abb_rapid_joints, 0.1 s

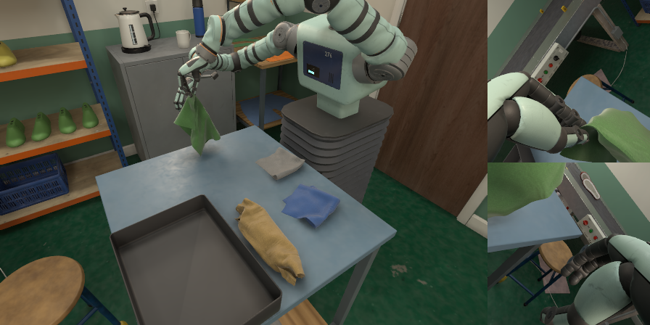R joints 30 58 -10 114 -144 76 169, 536 -278 101, 16 8 -98, 89 42 18, 38, tips 13 14 104, 17 65 105, 4 65 105. L joints 140 22 -118 78 114 -51 87, 575 -95 237, 4 -1 -100, -98 21 -4, 0, tips 13 -31 105, 18 -41 105, 5 -40 105. Torso joints 202. Base. Camera 854 686 576, -41 -68 -60, -85 52 -1
T_ROB_R: MoveAbsJ [29.7,58.1,-9.7,113.6,-143.9,75.8,169.5], vmax, fine, tool0;
T_ROB_R: g_MoveTo 38.2;
T_ROB_R: Set_thumb [12.9,14.0,104.4];
T_ROB_R: Set_index [17.5,65.0,104.9];
T_ROB_R: Set_middle [3.6,64.6,105.2];
T_ROB_L: MoveAbsJ [139.6,21.6,-118.5,78.5,114.3,-50.9,87.1], vmax, fine, tool0;
T_ROB_L: g_MoveTo 0.0;
T_ROB_L: Set_thumb [13.0,-31.1,105.2];
T_ROB_L: Set_index [18.1,-41.3,105.2];
T_ROB_L: Set_middle [4.6,-40.4,105.2];
Set_torso [201.7];
Set_base [0.0,0.0,0.0];

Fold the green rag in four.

T_ROB_R: g_MoveTo 38.4;
T_ROB_R: Set_thumb [12.6,13.3,104.4];
T_ROB_R: Set_middle [3.7,64.7,105.1];
T_ROB_L: MoveAbsJ [138.9,22.0,-119.2,79.9,112.8,-49.7,88.0], vmax, fine, tool0;
T_ROB_L: Set_thumb [16.4,-63.7,88.2];
T_ROB_L: Set_index [15.1,-21.0,94.1];
T_ROB_L: Set_middle [4.1,-31.0,99.8];
Set_base [0.1,0.0,0.0];
